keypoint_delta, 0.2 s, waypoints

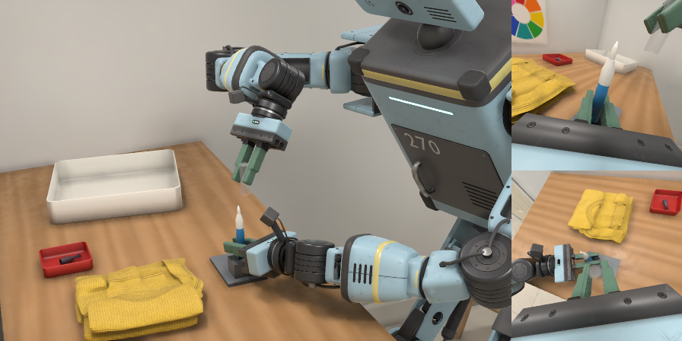R -59 555 1514, -41 79 -45, -74 0 68, 18. L -83 678 1467, -71 13 69, 70 0 71, 14. Base. Camera 739, -2 34 94, 100 6 0

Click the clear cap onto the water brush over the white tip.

R512493487492500509517500483 L500500500490500490510500510 B500500500
